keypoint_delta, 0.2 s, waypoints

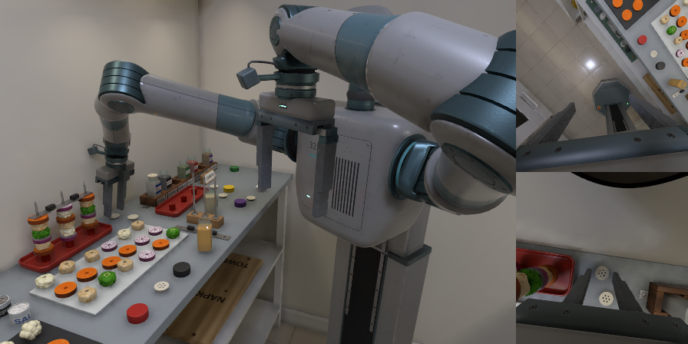R -478 528 1113, -17 98 6, 35 0 94, 50. L 60 233 566, 0 100 0, -61 0 79, 128. Base. Camera 563, 1 32 95, 100 -2 0

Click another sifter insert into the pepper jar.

R499515500 L500500500500500500500500500 B500500500
